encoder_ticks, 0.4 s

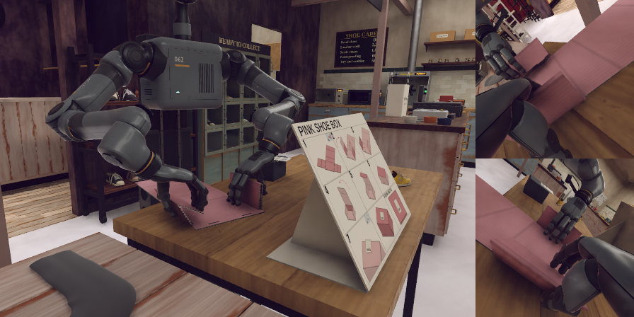R joints 8 49 -7 96 96 -81 -73, 488 -293 839, 2 20 -98, 12 97 20, 43, tips 17 24 123, 27 83 125, 6 83 125, -16 80 121. L joints 50 34 -68 98 78 -55 -34, 475 -57 820, 0 2 -100, 13 99 2, 96, tips 17 13 122, 29 -107 123, 6 -107 124, -18 -107 121. Torso joints 676. Base. Camera 1129 -696 1119, -72 66 -20, 67 74 1
2138,2606,1974,3136,3143,1128,1217,43,17,24,123,27,83,125,6,83,125,-16,80,121,2619,2437,1277,3163,2940,1427,1656,96,17,13,122,29,-107,123,6,-107,124,-18,-107,121,676,0,0,2048

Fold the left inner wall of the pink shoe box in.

2174,2648,1872,3230,2977,1145,1368,35,17,28,122,27,79,125,6,80,124,-15,79,121,2625,2426,1267,3150,2933,1419,1665,96,17,13,122,29,-107,124,6,-110,124,-18,-107,121,675,0,0,2048
